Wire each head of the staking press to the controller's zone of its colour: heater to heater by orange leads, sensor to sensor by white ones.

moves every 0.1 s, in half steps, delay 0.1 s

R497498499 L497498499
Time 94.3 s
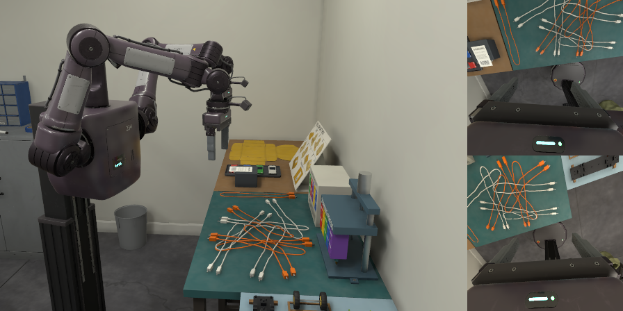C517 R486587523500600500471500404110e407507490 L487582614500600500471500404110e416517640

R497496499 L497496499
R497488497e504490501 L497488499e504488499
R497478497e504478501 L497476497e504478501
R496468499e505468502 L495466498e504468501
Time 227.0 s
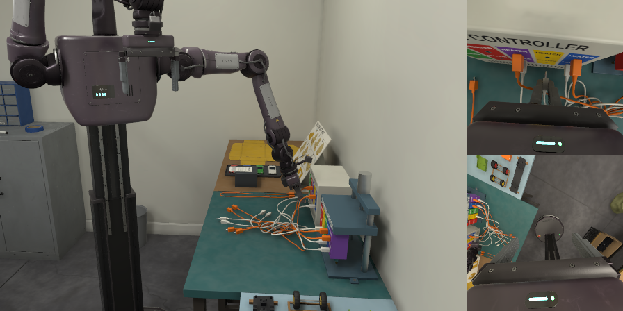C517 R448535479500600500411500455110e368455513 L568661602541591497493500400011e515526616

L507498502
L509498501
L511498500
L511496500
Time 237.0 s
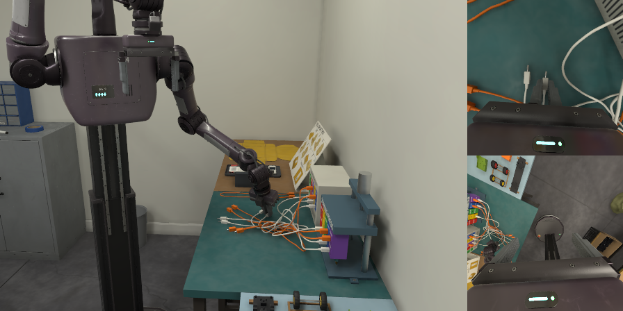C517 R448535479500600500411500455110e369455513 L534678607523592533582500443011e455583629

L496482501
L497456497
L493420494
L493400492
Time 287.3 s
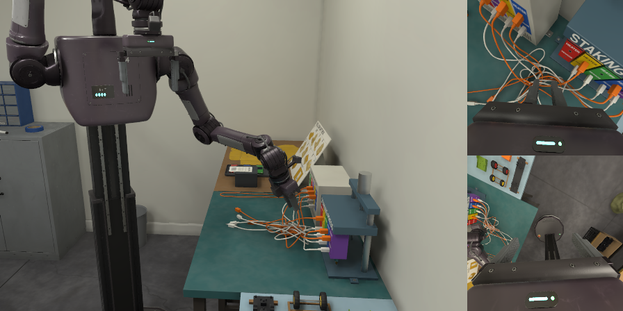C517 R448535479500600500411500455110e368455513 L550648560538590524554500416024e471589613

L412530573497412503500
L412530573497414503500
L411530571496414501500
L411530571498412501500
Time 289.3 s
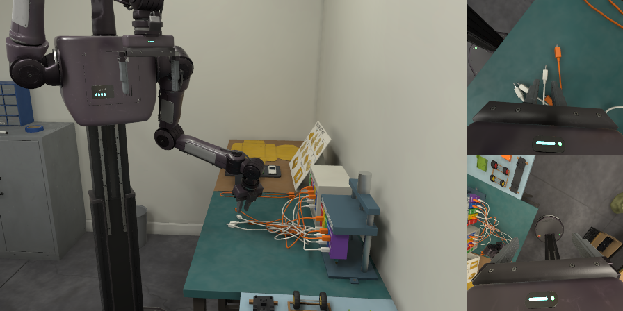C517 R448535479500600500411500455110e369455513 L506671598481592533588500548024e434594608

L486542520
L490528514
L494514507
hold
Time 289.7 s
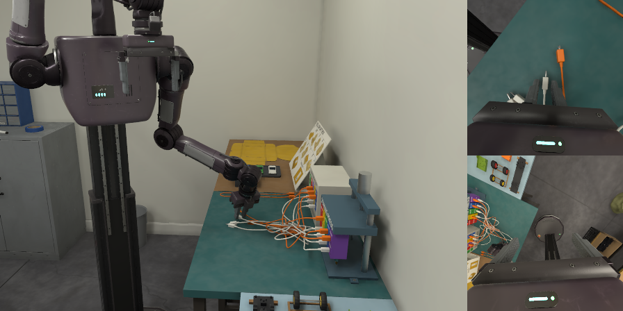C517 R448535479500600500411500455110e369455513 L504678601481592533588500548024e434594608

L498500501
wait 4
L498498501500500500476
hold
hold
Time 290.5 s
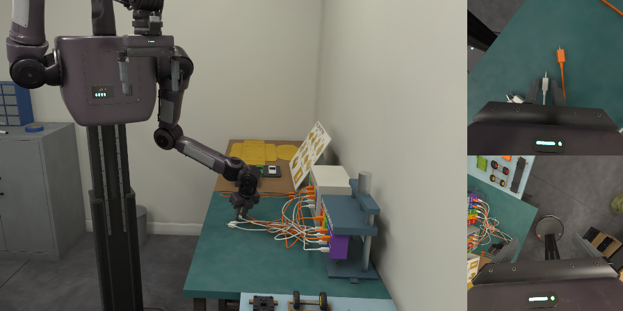C517 R448535479500600500411500455110e369455513 L504678601481592533588500548024e434594608

hold
hold
hold
hold
L497490499
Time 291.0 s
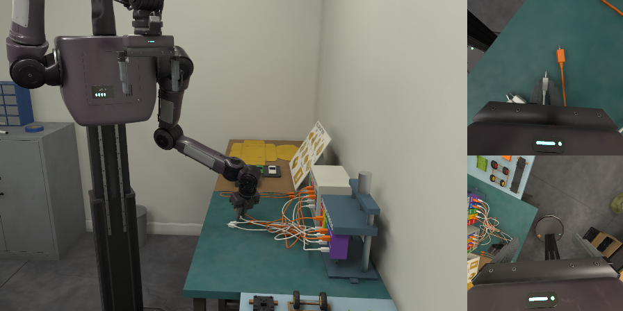C517 R448535479500600500411500455110e369455513 L504678601481592533588500548011e434594608

L499476498
L501444496
L501416496
L501406497500504500500
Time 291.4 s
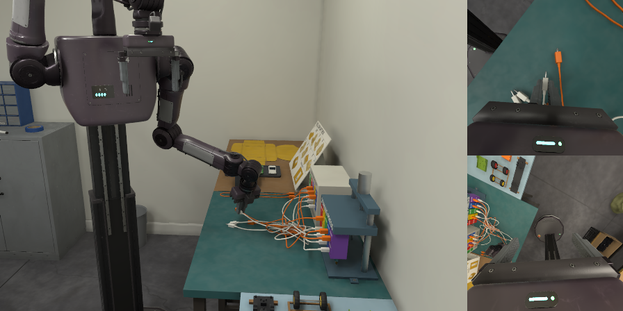C517 R448535479500600500411500455110e369455513 L505667600482593533588500548011e431593609

L508410504503508501500
L525426516503524501500e507498508
L545446530501544502500
L564464542500562500500
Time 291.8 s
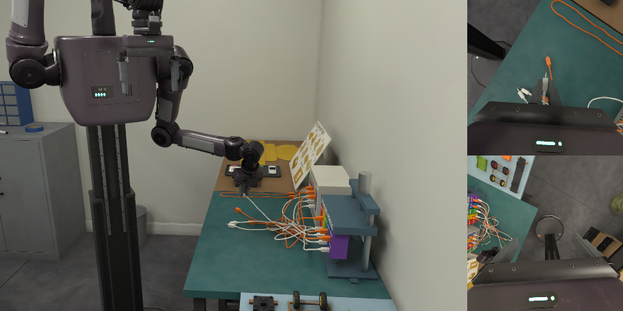C517 R447535479500600500411500455110e369455513 L509652602486592536593500536011e431592611

L577476548500576500500
L581482553502582499500
L584482555501584497500
L583482553499584498500
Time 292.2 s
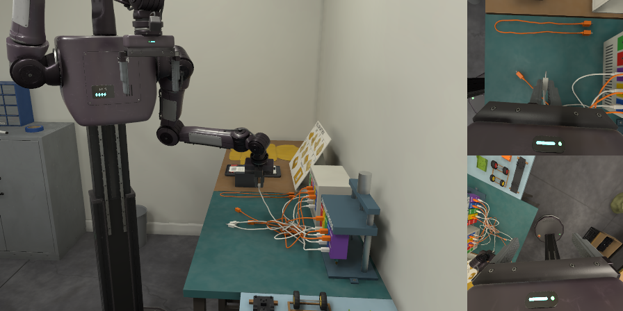C517 R448535479500600500411500455110e369455513 L529647614511592538596500471011e436591615

L582484551500584500500
L583484553502584499500e541504502
L583484553501584497500e556498514
L583486553499584498500e567490527
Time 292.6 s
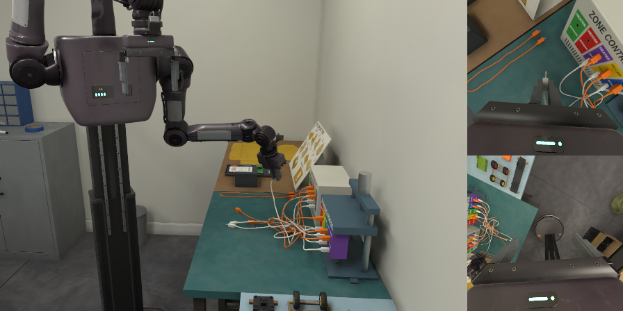C517 R448535479500600500411500455110e369455513 L546644624530592527565501424011e441592614

L581492551499582498500
L575510547500576500500
L564530541500566500500
L544546528501546497500
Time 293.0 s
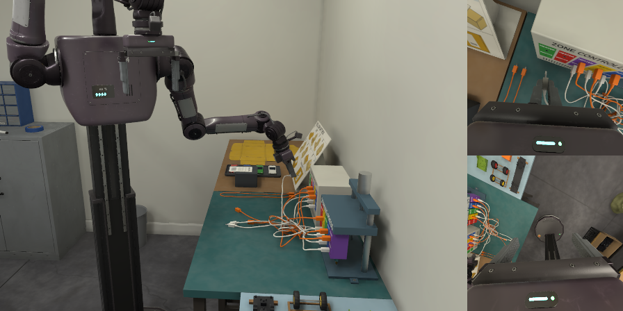C517 R448535479500600500411500455110e369455513 L564645634539592504511500401011e457588623

L525558516501526497500
L509558507502512499500
L503548503
L501530502
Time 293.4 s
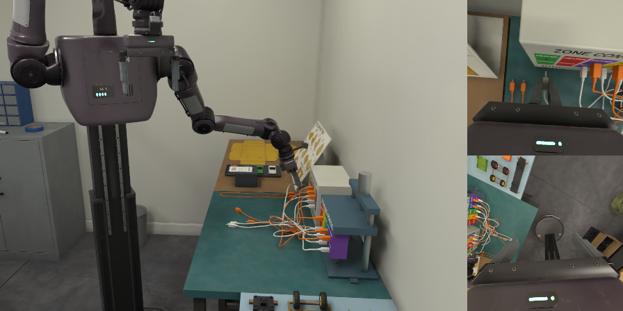C517 R448535479500600500411500455110e368455512 L570657637540591497493500400011e466583627

L501516502
hold
hold
hold
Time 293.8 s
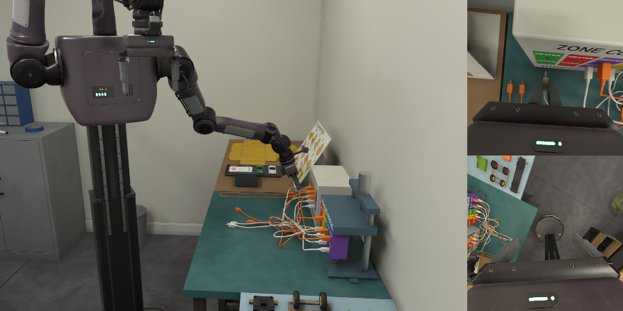C517 R448535479500600500411500455110e368455513 L571661637540591498493500400011e468583626

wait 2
L500498500499500498500
L503498501
L507498502
L511498502
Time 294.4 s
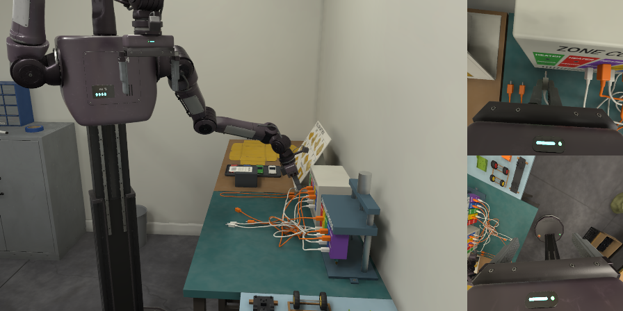C517 R448535479500600500411500455110e368455513 L572661637541591497493500400011e469582626

L511498502
L509498501
L513496500
L515496501
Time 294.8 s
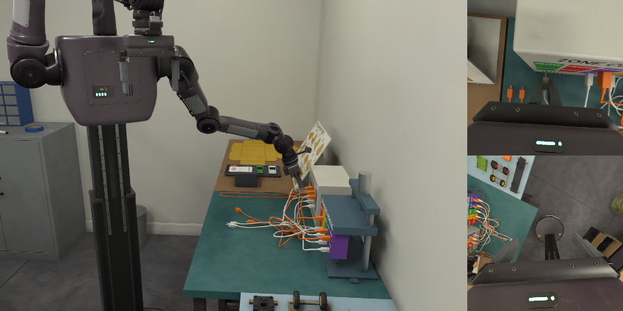C517 R448535479500600500411500455110e368455513 L574661637541591497493500400011e471582626

L517496500
L522498501
L523498500
L526498501
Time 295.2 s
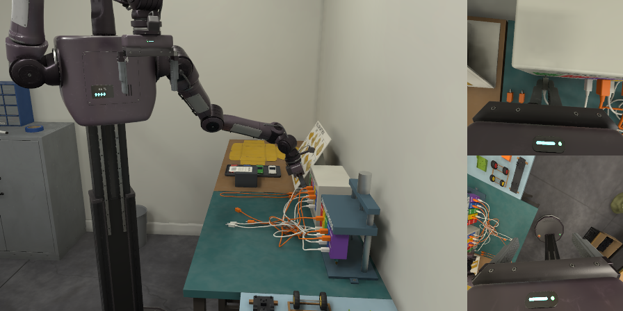C517 R447535479500600500411500455110e368455513 L577661637540592497493500400011e476580625

L534498500
L536498500
L532498501
hold
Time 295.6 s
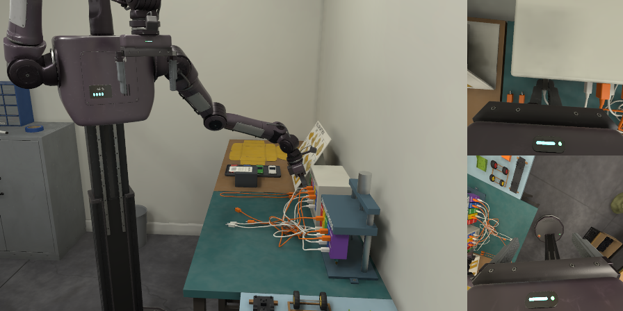C517 R446535479500600500411500455110e369455512 L578661637539592497493500400011e480578624

L523498500
L513498502
L503498501
L496498501
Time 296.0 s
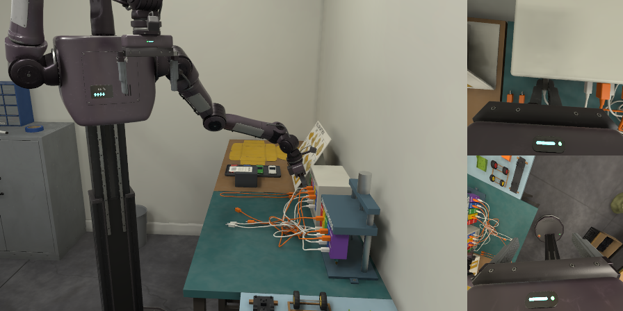C517 R447535479500600500411500455110e369455512 L578661637539592497493500400011e478579624

L494498500
hold
hold
hold
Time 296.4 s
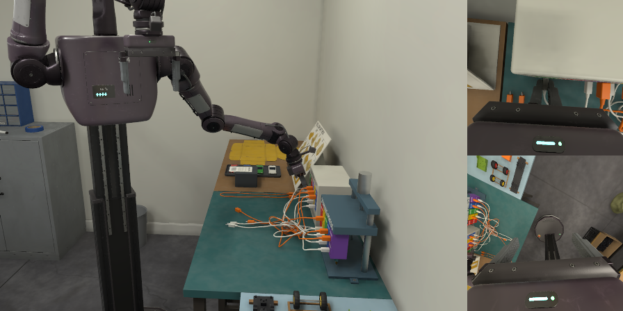C517 R448535479500600500411500455110e369455513 L578661637541591497493500400011e476580625

L496496499500500500513
hold
hold
hold
hold
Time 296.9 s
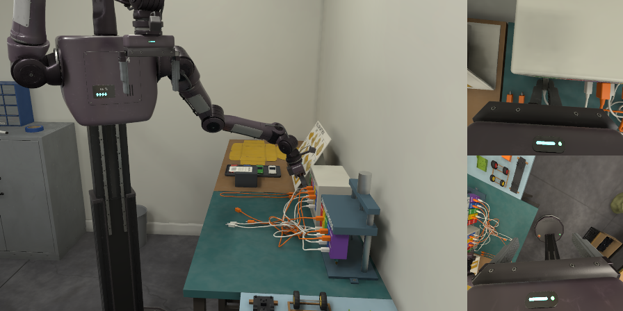C517 R448535479500600500411500455110e368455513 L578661637541591497493500400019e475580625

L496498501
L496498501
L494490500
L485476501
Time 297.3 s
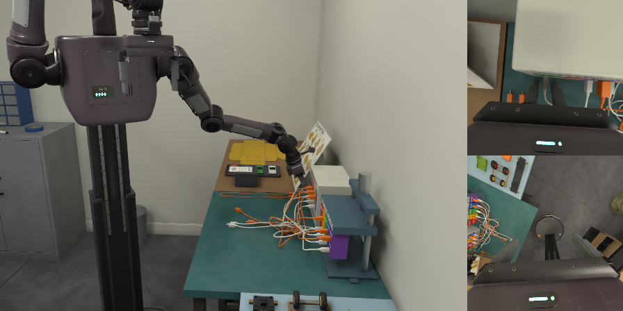C517 R447535479500600500411500455110e368455513 L578661637541591497493500400024e475580625

L468448499499504498500
L445424496500512500500
L427426486501530502500
L418446473499552503500
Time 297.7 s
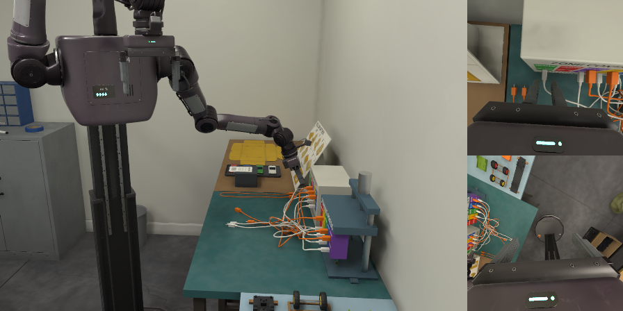C517 R448535479500600500411500455110e368455513 L569649636541591495486501401024e464581630

L419472459499570503500
L423494452501582504500e481470537
L428506448501588504500e494448553
L428510448501588504500e505446549
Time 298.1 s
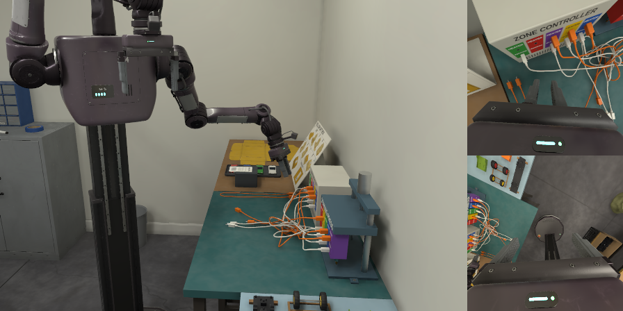C517 R447535479500600500411500455110e369455513 L554644629533592479444501417024e458578635

L426512448501588504500e513452536
L426510450503588503500e522452532
L426510450503588503500e526460525
L428510450503588501500
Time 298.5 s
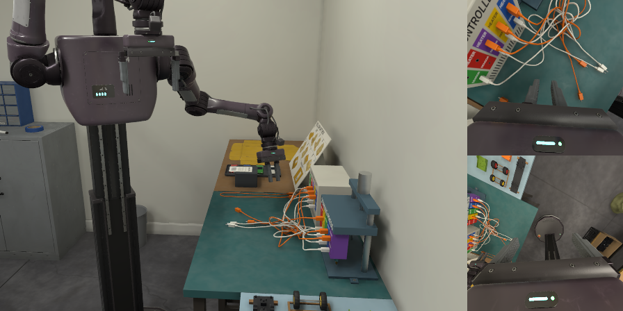C517 R448535479500600500411500455110e369455512 L539646618511593466405500470024e459567644

L431510451502586499500
L430512453504586499500
L429510451504586499500
L431510451504586499500e544466505
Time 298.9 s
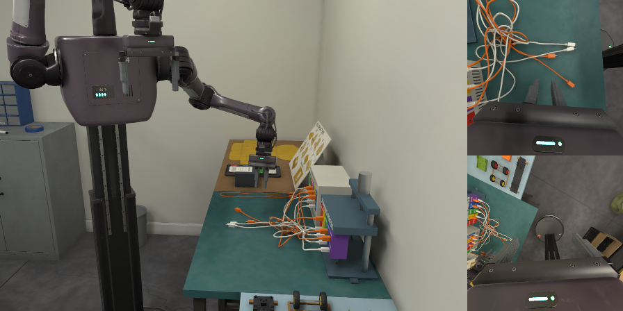C517 R448535479500600500411500455110e369455513 L524649607489594469406500535024e464561647

L435518451504586499500e555468499
L442528453501586497500
L454538451501584497500
L463548452501582497500
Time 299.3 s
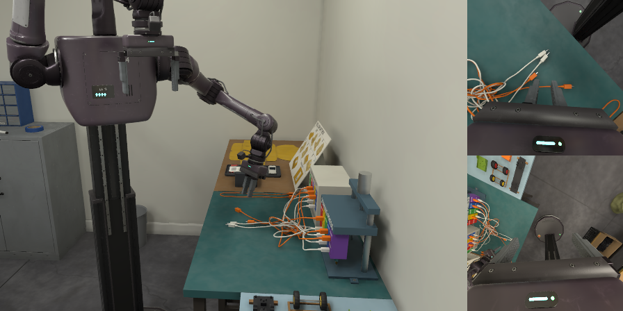C517 R448535479500600500411500455110e368455513 L510654596474595484448500586024e474556646

L474548463501568496500
L482540473499550496500
L486524484499530498500
L492510495500512500500
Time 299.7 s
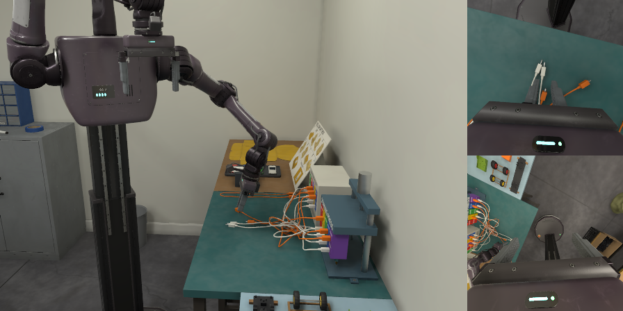C517 R448535479500600500411500455110e368455513 L504664588472596499498500600024e486558638

hold
hold
hold
hold
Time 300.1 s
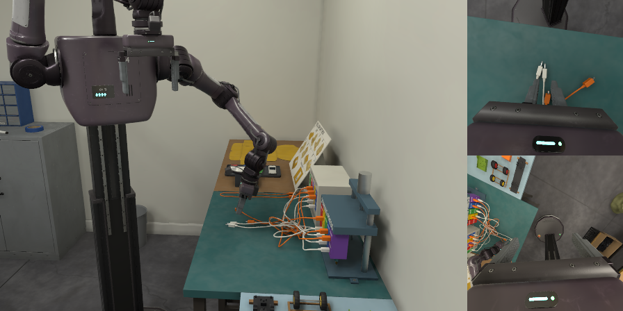C517 R448535479500600500411500455110e368455513 L503666587472596501503500600024e487559637

hold
L493498494500504500500
L486498486499510504500
L475500473501520508500e538500469
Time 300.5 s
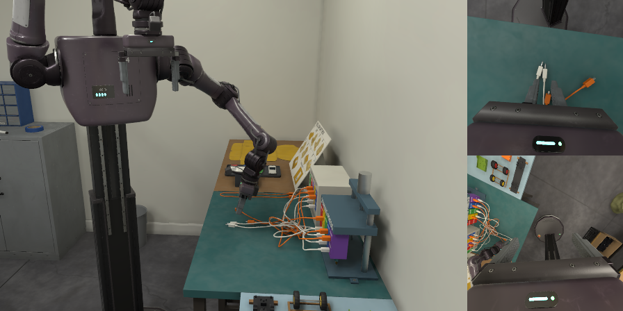C517 R448535479500600500411500455110e368455513 L503666586471596501504500600024e488559637

L467504463502528512500e556496454
L467516469502526510500e547504453
L472530482501518508500e520522463
L477536496
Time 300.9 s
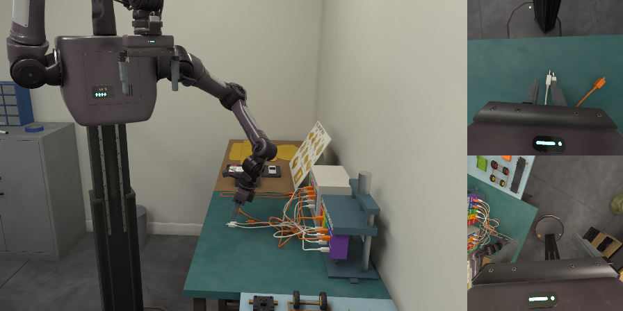C517 R448535479500600500411500455110e368455513 L497668580465593508522500598024e497559628

L482536502
L487528505500500500500
L494514502
L495504498
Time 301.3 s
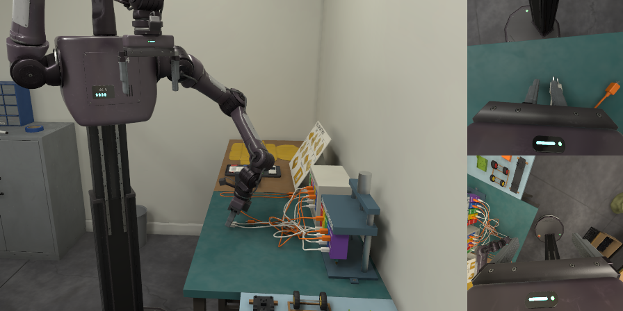C517 R448535479500600500411500455110e368455513 L493675579464593510525500597024e495565625

L496502495
L494502489
L494502483
L492502479
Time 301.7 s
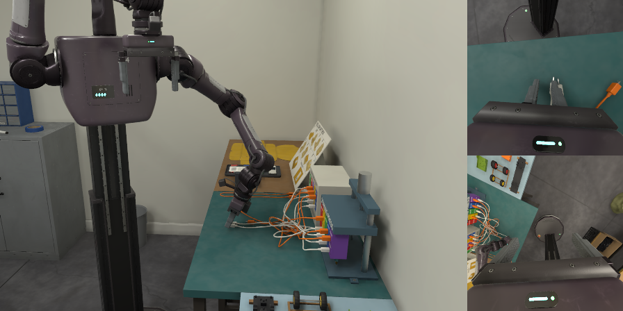C517 R448535479500600500411500455110e368455513 L493676578464593511525499597024e495566624

L492502479
L493502486
L495502491
L496498495
